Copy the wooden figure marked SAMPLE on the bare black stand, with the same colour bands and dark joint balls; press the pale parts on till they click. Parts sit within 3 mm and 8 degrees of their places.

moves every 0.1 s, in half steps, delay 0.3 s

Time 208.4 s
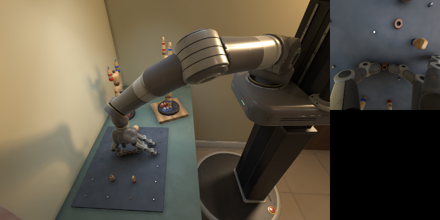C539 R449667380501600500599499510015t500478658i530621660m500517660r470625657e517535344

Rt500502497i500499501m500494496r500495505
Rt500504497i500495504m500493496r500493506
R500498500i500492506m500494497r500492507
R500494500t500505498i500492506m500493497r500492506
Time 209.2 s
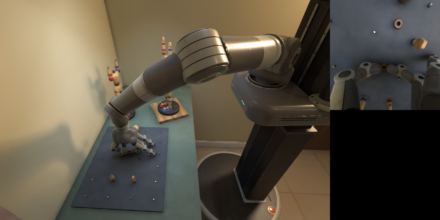C539 R449666380501600500599499510011t500480657i530613667m500514659r470614666e517534344

R500480500i500496502r500498501
R500492502i500495503r500496502
Ri500495503r500495503
hold
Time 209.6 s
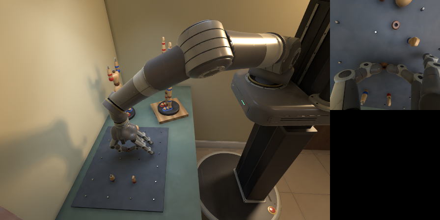C539 R449660380500600500599500510011t500480657i530606671m500514659r470605671e519530344

Ri500498501r500496502
R500492500
R500480500
R498458506i500499500r500498501
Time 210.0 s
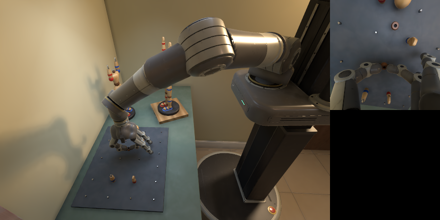C539 R449659380501600500599499510011t500480657i530601674m500514659r470601674e519530344

R495438518
R491420537i500498500r500498501
R488408559498500498500i500497501
R485404575i500496502e495454544
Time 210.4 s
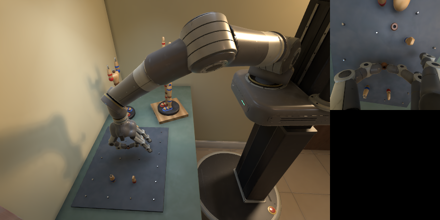C539 R449652381500600500599500510011t500480657i530599675m500514659r470599675e520524344

R482402584e492458549
R480402586498500498500e490460555
R480402586
R480402588498500498500
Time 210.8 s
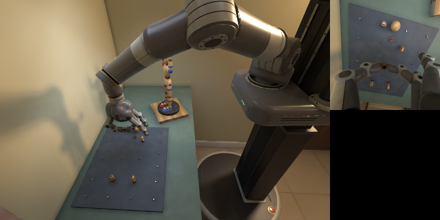C539 R446632395500600499599500510011t500480658i530596676m500514659r470597676e520513353

R480402586
R480404586500500498500
R480402586498500498500
R482402588498500498500
